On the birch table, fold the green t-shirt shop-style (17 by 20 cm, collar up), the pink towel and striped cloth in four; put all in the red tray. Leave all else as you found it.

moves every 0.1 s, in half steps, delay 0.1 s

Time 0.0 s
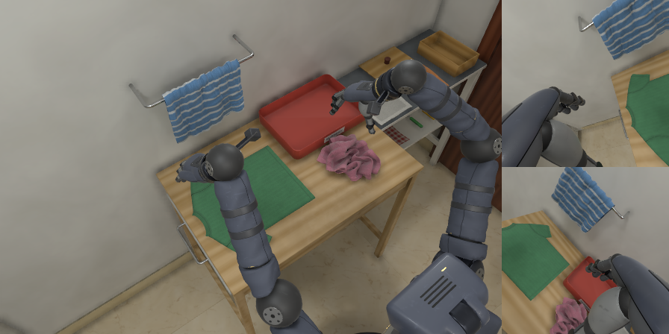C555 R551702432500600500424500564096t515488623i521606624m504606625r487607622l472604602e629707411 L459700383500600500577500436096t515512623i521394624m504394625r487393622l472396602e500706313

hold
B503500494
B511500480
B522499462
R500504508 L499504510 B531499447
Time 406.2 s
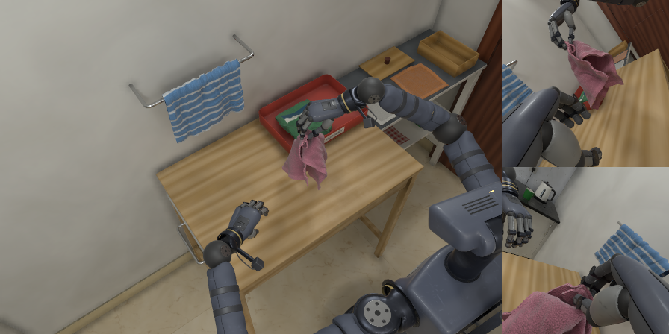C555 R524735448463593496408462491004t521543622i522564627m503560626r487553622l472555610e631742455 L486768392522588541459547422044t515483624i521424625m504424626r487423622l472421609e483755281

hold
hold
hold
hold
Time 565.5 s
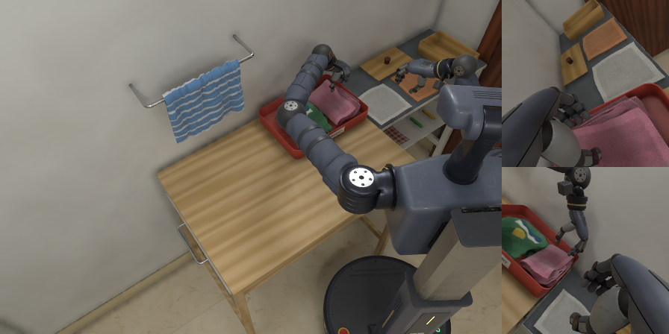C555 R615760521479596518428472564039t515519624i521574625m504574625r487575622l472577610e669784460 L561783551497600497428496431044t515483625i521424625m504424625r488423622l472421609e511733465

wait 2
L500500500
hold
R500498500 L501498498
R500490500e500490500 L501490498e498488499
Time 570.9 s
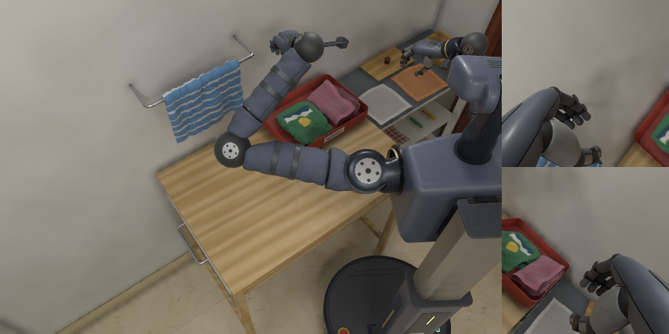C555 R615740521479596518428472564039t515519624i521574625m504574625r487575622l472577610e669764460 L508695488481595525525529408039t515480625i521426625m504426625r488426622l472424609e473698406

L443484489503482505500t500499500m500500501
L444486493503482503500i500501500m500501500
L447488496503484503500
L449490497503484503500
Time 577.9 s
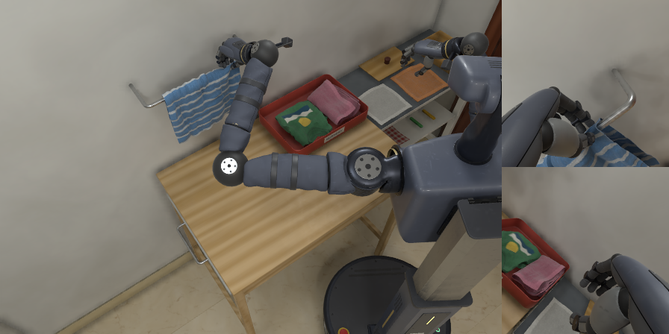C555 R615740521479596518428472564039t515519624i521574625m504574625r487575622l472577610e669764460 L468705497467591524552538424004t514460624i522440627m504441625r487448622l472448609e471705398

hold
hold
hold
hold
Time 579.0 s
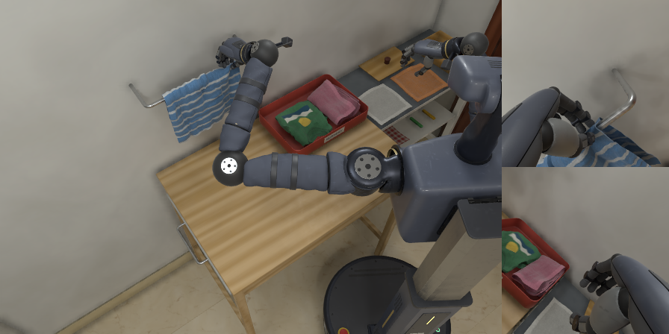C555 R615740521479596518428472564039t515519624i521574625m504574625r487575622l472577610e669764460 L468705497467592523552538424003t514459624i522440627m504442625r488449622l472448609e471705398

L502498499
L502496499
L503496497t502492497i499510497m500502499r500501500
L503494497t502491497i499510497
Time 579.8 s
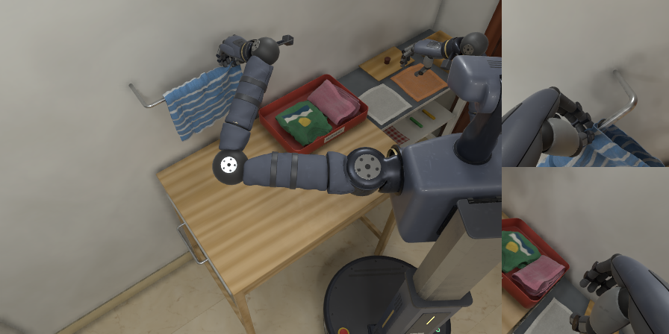C555 R615740521479596518428472564039t515519624i521574625m504574625r487575622l472577610e669764460 L469703496468592523552537424000t514457624i521444626m504443625r488450622l472448609e471705399

L502492499t502486494
L505490497t503485494i499511496m500504499r500501499
L505490497t503484493i499512495m500504498
L505490497t503483493i499513495
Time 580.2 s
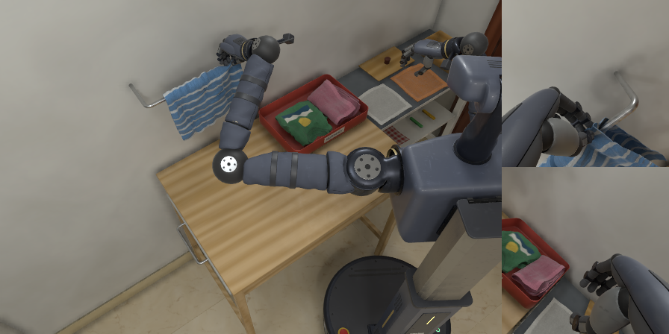C555 R615740521479596518428472564039t515519624i521574625m504574625r487575622l472577610e669764460 L469701495468592523552538423000t514456623i521443626m504444625r488451621l472448609e471704400

L502492499t503482492m501504498r500501500
L502492499t503481492i499514495m501505498
L502494499t503480491
Lt503479490i499515494
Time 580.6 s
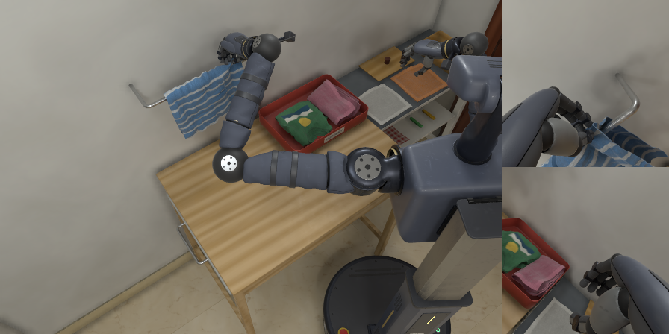C555 R615740521479596518428472564039t515519624i521574625m504574625r487575622l472577610e669764460 L470700495468592523552537423000t514456623i522444626m504444625r488452621l472448609e472704400

Lt504478490m500506497r500499500
Lt504477489i498516493
Lt504476488
Li497517493m500507497r500501499
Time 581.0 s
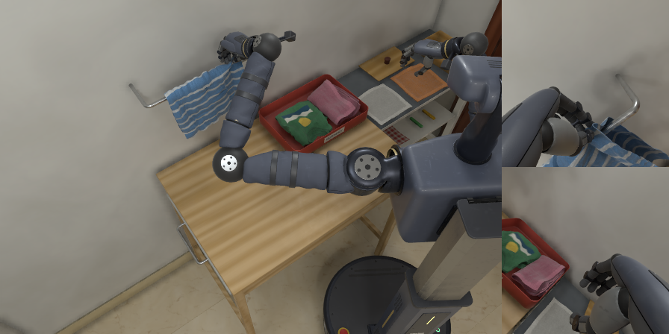C555 R615740521479596518428472564039t515519624i521574625m504574625r487575622l472577610e669764460 L470699495468592523552537423000t514455623i522444626m504444625r488451621l472448609e472704400

Lt504475487r501502499
Lt505474486i499519492
Lt506473486
Lt505472485m501507496
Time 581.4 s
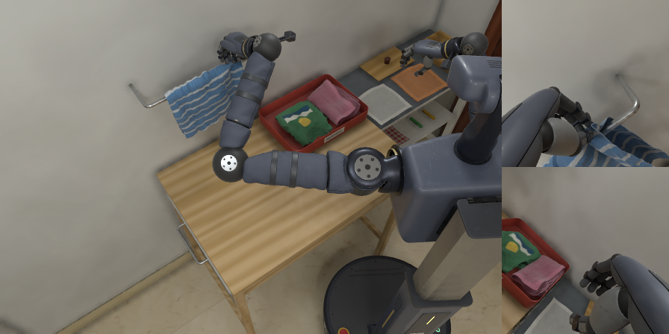C555 R615740521479596518428472564039t515519624i521574625m504574625r487575622l472577610e669764460 L470699495468592523552537423000t515453622i525445626m503444625r488453620l472448609e472704400

Lm501508496
Lt505474485i493518492
Lt505474485
Lt505473484i492518492m501509496
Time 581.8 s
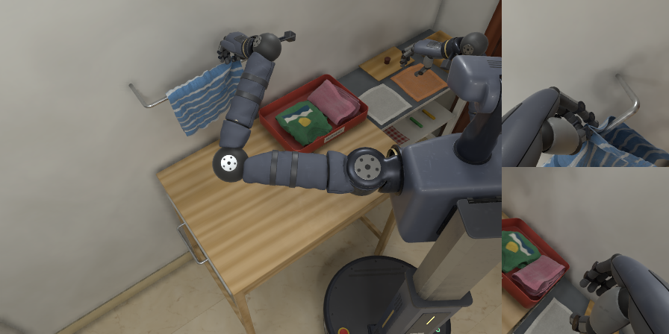C555 R615740521479596518428472564039t515519624i521574625m504574625r487575622l472577610e669764460 L470699495468592523552537423000t515450621i529447625m503443625r489453620l472448609e472704400

Lt505473484m502510495
Lt506472483i493520490m502511495r500501500l500501500
Lt510472483i499524489m502513494
Lt510471482i499524488
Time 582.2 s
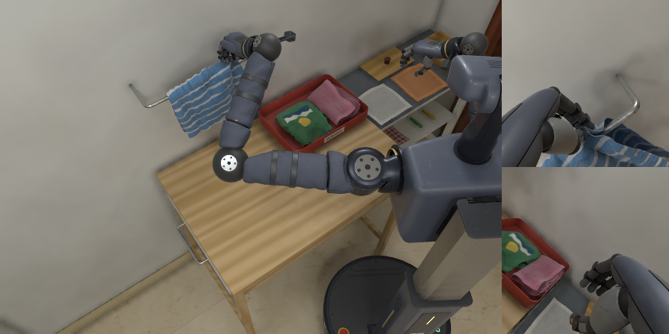C555 R615740521479596518428472564039t515519624i521574625m504574625r487575622l472577610e669764460 L470699495468592523552537423000t510449621i522444626m503440626r489454620l472448609e472704400

Lt510470481i497524488m502515493r500501499
Lt510470480i497524488
Lt510469479m502516492
Li496524488
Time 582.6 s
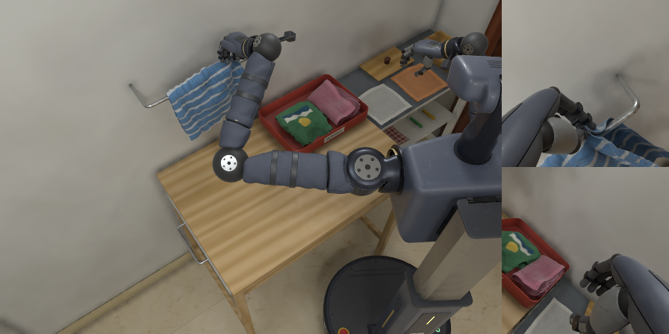C555 R615740521479596518428472564039t515519624i521574625m504574625r487575622l472577610e669764460 L470699495468592523552537423000t510448620i522446626m504440627r489455619l472448609e472704400

hold
hold
hold
hold
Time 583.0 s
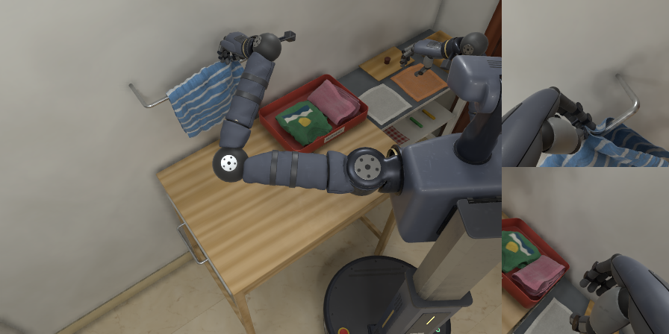C555 R615740521479596518428472564039t515519624i521574625m504574625r487575622l472577610e669764460 L470699495468592523552537423000t511448620i522446626m504440627r489455619l472448609e472704400

hold
hold
hold
hold
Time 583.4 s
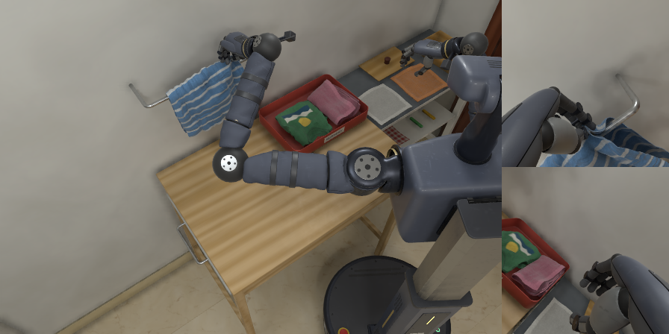C555 R615740521479596518428472564039t515519624i521574625m504574625r487575622l472577610e669764460 L470699495468592523552537423000t511448620i522446626m504440627r489455619l472448609e472704400

hold
hold
hold
hold
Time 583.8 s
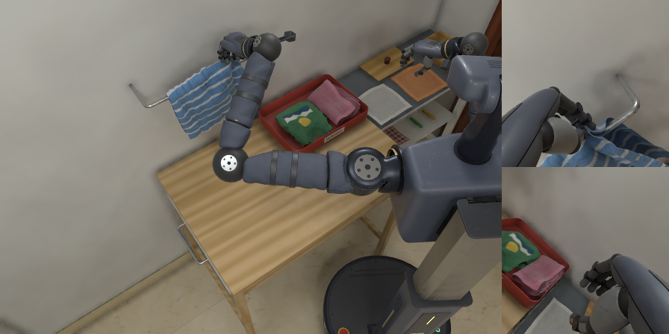C555 R615740521479596518428472564039t515519624i521574625m504574625r487575622l472577610e669764460 L470699495468592523552537423000t511448620i522446626m504440627r489455619l472448609e472704400

hold
hold
hold
hold
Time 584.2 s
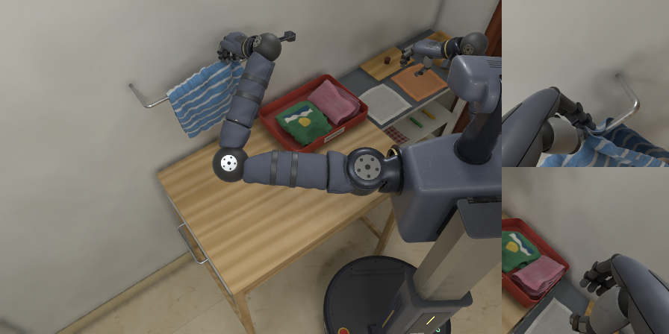C555 R615740521479596518428472564039t515519624i521574625m504574625r487575622l472577610e669764460 L470699495468592523552537423000t511448620i522446626m504440627r489455619l472448609e472704400

hold
hold
hold
L500498500
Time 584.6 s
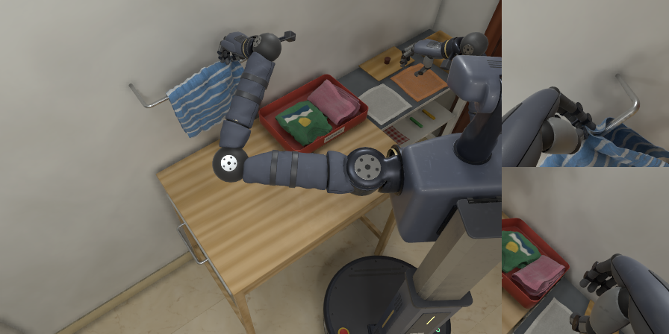C555 R615740521479596518428472564039t515519624i521574625m504574625r487575622l472577610e669764460 L470699495468592523552537423000t511448620i522446626m504440627r489455619l472448609e472704400

L499490498501502496500
L497480495503502495500
L496476493504502493500
L496476493504504493500
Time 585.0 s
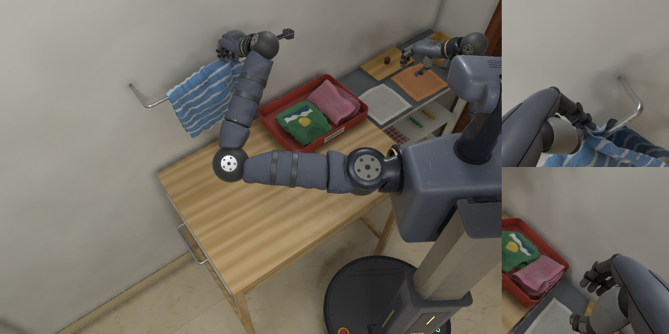C555 R615740521479596518428472564039t515519624i521574625m504574625r487575622l472577610e669764460 L469696494471592525553537423000t511448620i522446626m504440627r489455619l472448609e472704400

L494474492504504493500
L494474492504504493500
L494472490504504491500
L494470490504504491500
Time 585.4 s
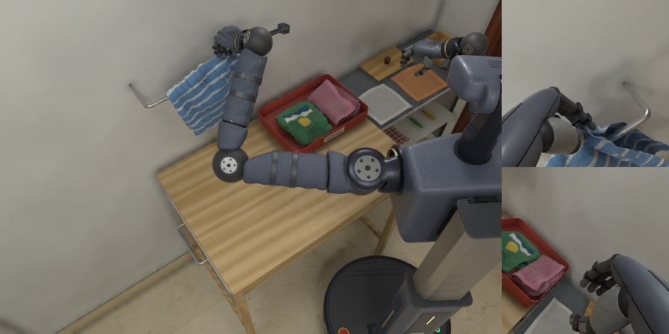C555 R615740521479596518428472564039t515519624i521574625m504574625r487575622l472577610e669764460 L468690493479593529552536423000t510448620i522446626m504440627r489455619l472448609e472704399

L493468488505504489500
L491466485507504489500
L490464485507504489500
L488462482507504487500
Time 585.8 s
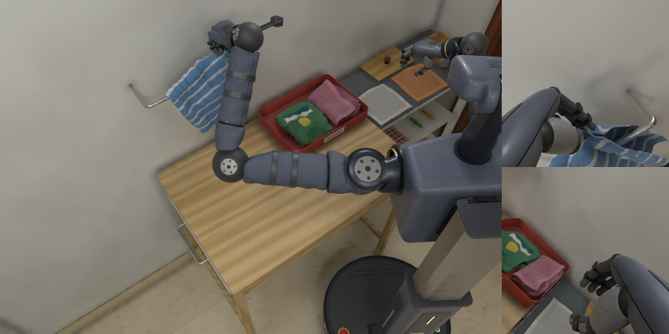C555 R615740521479596518428472564039t515519624i521574625m504574625r487575622l472577610e669764460 L467684490486593533553535423000t510448620i522446626m504440627r489455619l472448609e472703399

L489458480508506486500
L487456480506506485500
L484452475508506486500
L482448473508506484500
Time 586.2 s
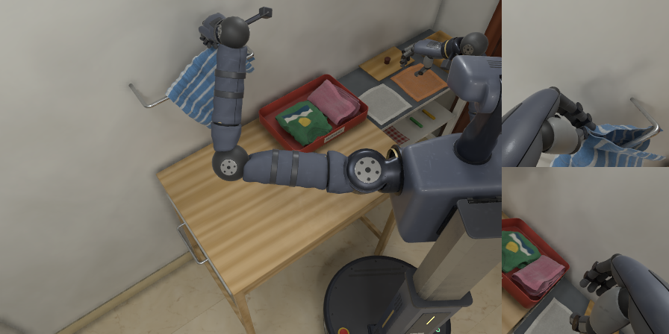C555 R615740521479596518428472564039t515519624i521574625m504574625r487575622l472577610e669764460 L464674486498592538553534422000t510448620i522446626m504440627r489455619l472448609e472701400

L480446468509506482500
L481446464509506482500
L481450462511506482500
L484454461511508482500
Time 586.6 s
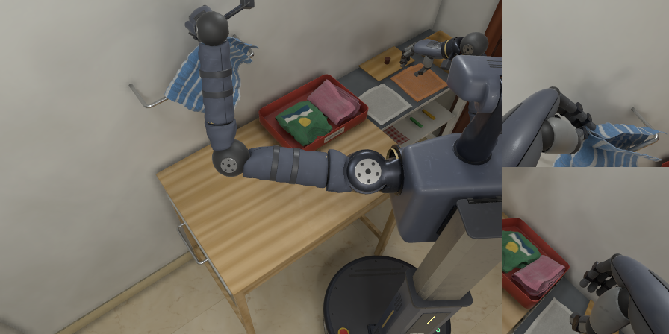C555 R615740521479596518428472564039t515519624i521574625m504574625r487575622l472577610e669764460 L460662478514588545554532422000t510448620i522446626m504440627r489455619l472448609e472699401

L490460458511508482500
L500468452511508482500
L513474443513508481500
L526476434515508481500
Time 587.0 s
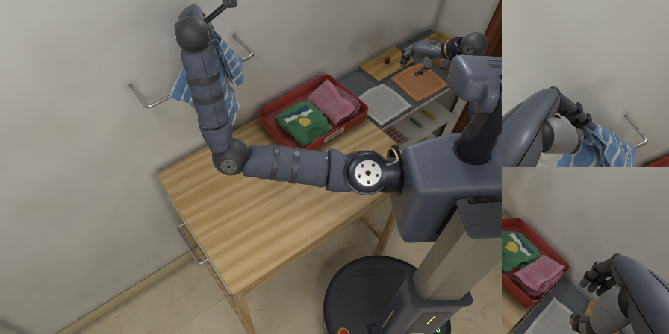C555 R615740521479596518428473564039t515519624i521574625m504574625r487575622l472577610e669764460 L461656469527582550553531421000t510448620i522446625m504440627r489455619l472448609e472698400

L537482431513506483500
L543488437508504484500
L545500446506504485500
L548510453502504486500
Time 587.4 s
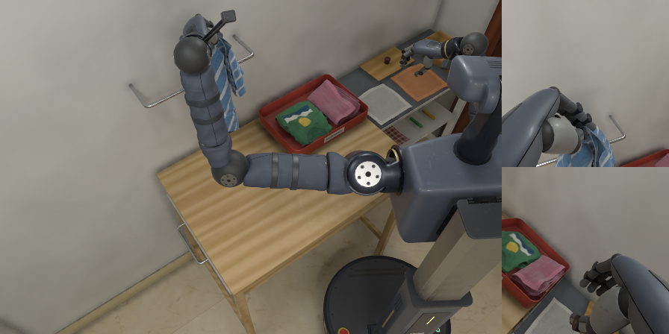C555 R615740521479596518428472564039t515519624i521574625m504574625r487575622l472577610e669764460 L469653456538574555554531422000t510448620i522446625m504440627r489455619l472448609e471703393

L547524456499502487500
L545534456499502489500
Re500500500 L542540459499504489500e504542462
L539542463497504489500e505542464
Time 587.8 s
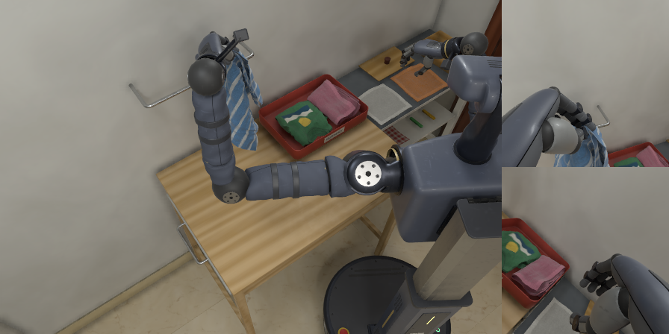C555 R615740521479596518428472564039t515519624i521574625m504574625r487575622l472577610e669764460 L479660447545571554555526421000t510448620i522446625m504440627r489455619l472448609e472710385

L532544471497504489500e507540465
L526542478496504491500e509538467
L522540481498502493500e510536471
L519538484498502493500
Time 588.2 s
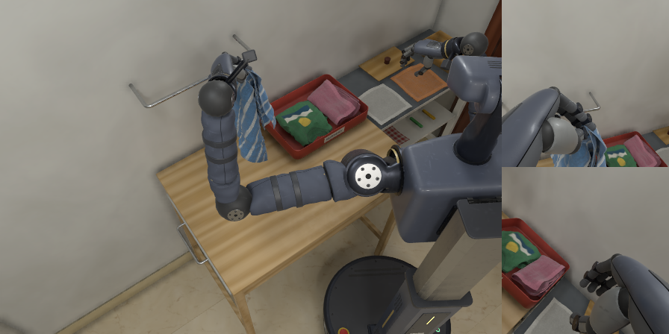C555 R615740521479596518428472564039t515519624i521574625m504574625r487575622l472577610e669764460 L485669441550569552555520419000t510448620i522446625m504440627r489455619l472448609e473719378

L516538486498502493500
L513538489497502495500
L511538490497500495500
L510536492497500495500
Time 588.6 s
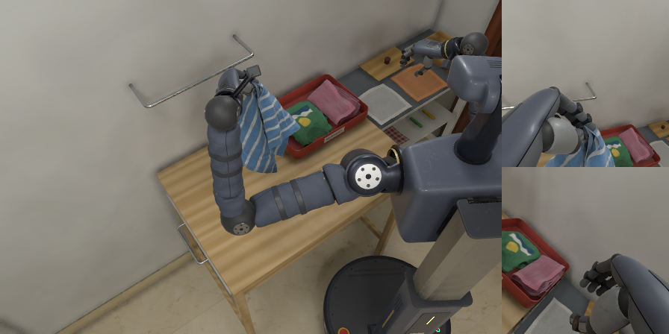C555 R615740521479596518428472564039t515519624i521574625m504574625r487575622l472577610e669764460 L488677439554568550556517419000t510448620i522446625m504440627r489455619l472448609e476726372

L510536492497500495500
L508534494
L505532495499500498500e512526487
L505530495497500495500e511526490
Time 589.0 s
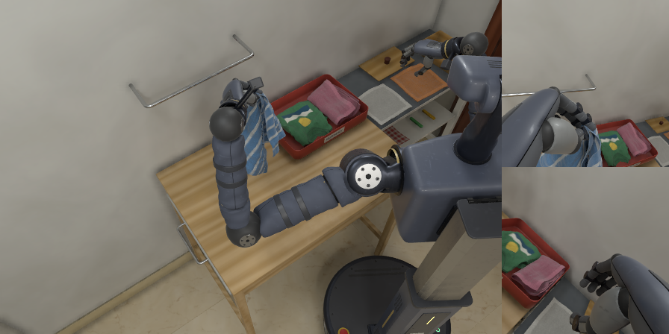C555 R615740521479596518428472564039t515519624i521574625m504574625r487575622l472577610e669764460 L490685437556567549556514418000t510448620i522446625m504440627r489455619l472448609e479732367

L505530497
L504528499497500497500
L502528499
L502526499499500498500
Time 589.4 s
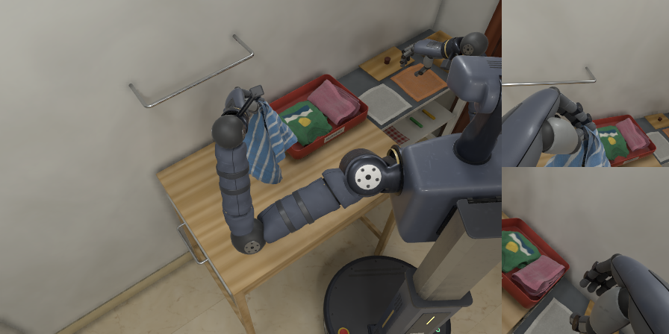C555 R615740521479596518428472564039t515519624i521574625m504574625r487575622l472577610e669764460 L491691437557567548556511418000t510448620i522446625m504440627r489455619l472448609e482736364

hold
L500504500
hold
hold
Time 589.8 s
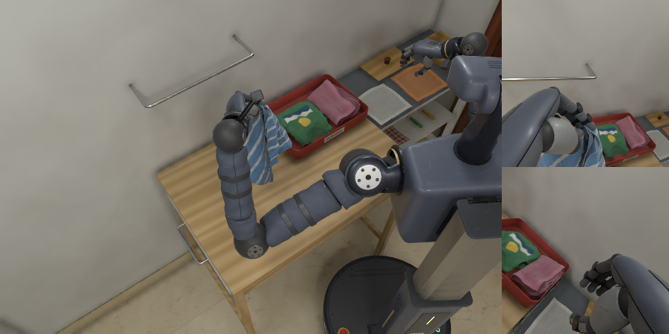C555 R615740521479596518428472564039t515519624i521574625m504574625r487575622l472577610e669764460 L491692437558566548556510418000t510448620i522446625m504440627r489455619l472448609e483738363

hold
hold
hold
L502500501
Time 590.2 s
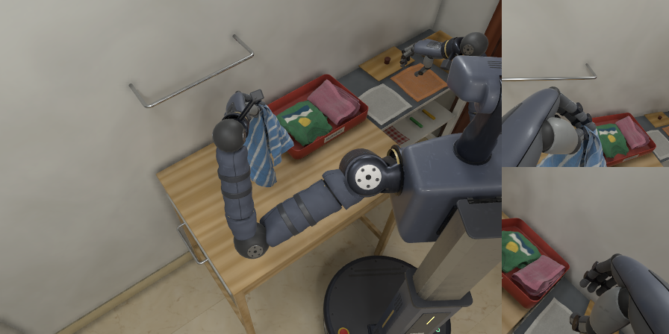C555 R615740521479596518428472564039t515519624i521574625m504574625r487575622l472577610e669764460 L491692437557566548556510418000t510448620i522446625m504440627r489455619l472448609e483737363

L501500502 B500500501
R500500500 L501500504 B499500501
R498500499 L500500506 B498500502
L500500508500502500500 B496500502
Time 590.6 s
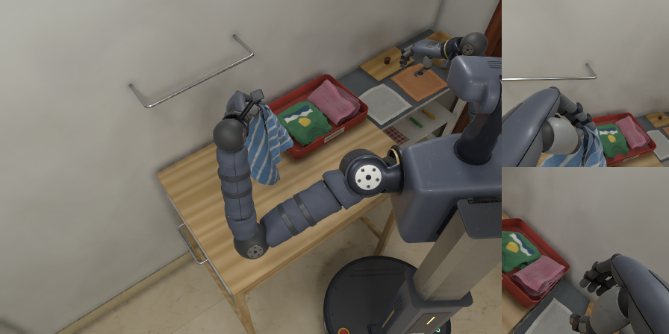C555 R614740521479596518428472564039t515519624i521574625m504574625r487575622l472577610e669764460 L491693437557566548557510418000t510448620i522446625m504440627r489455619l472448609e483737362

R498498499 L501500511 B495500503
R498498499 L503498513 B495500503
L504498518 B494500503
R500502500500498500500 L504500524500502500500 B493500505
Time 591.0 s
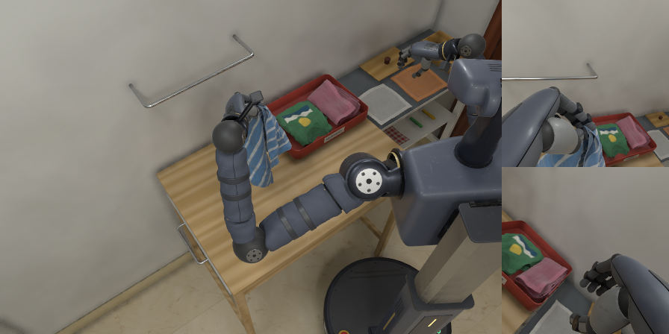C555 R612740519479596518427472563039t515519624i521574625m504574625r487575622l472577610e667764459 L491692436557567548557510419000t510448620i522446625m504440627r489455619l472448609e482736359

R498500499 L504500526 B492500505
R496500499 L502500525500502500500e493494513 B491500505
R496500499 L503500528500502500500 B490500506
R496500499 L504498530500502500500 B490500507
